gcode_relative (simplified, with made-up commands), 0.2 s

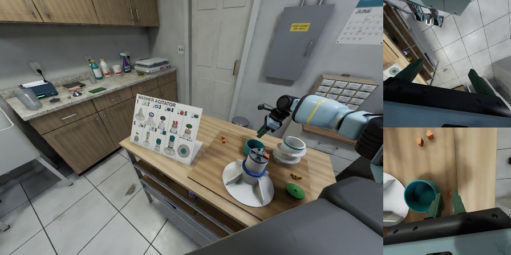R 524 -551 104, 20 21 -96, 74 -67 1, 24. L 227 287 424, 0 0 -100, 0 100 0, 110. Base. Head -17 37. Camera 113 -25 564, 76 -24 -60, -30 -96 0

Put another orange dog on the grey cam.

T1 G91 G1 X-0.4 Y-7.5 Z-23.1 A0.2 B0.1 C0.0 S24.4
